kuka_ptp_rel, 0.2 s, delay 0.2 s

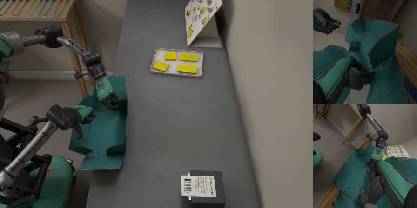R joints 89 50 -64 104 106 -74 -42, 492 -90 139, 14 4 -99, -3 100 3, 30, tips 16 16 107, 16 78 108, 6 44 74, -10 40 66, -21 39 59. L joints 72 53 -62 107 80 -51 -52, 570 111 44, 53 1 -85, -3 100 -1, 0, tips 11 -39 123, 19 -52 125, 8 -51 123, -10 -43 56, -22 -42 51. Torso joints 200. Base. Camera 786 -731 973, -3 68 -73, 100 3 -1

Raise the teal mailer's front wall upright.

R: PTP_REL {A1 -0.41, A2 2.39, A3 1.18, A4 1.88, A5 0.75, A6 -0.14, A7 -1.67}
R: GRIP(30.2)
